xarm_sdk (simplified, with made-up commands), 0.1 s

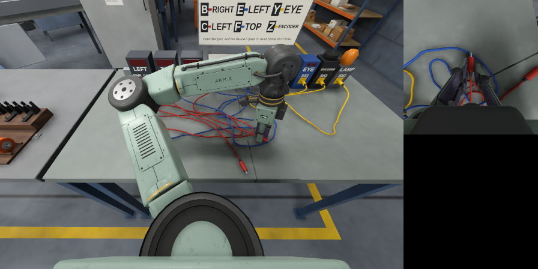R 549 -209 21, -7 -12 -99, -86 51 0, 13. Base. Head 0 52. Camera 231 0 428, 62 0 -78, 0 -100 0
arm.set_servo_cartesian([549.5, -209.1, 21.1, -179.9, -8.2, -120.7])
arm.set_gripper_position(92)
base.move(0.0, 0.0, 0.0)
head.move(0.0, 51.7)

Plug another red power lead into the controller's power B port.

arm.set_servo_cartesian([549.4, -209.1, 25.1, -179.9, -8.2, -120.7])
arm.set_gripper_position(0)
base.move(0.2, 0.0, 0.0)
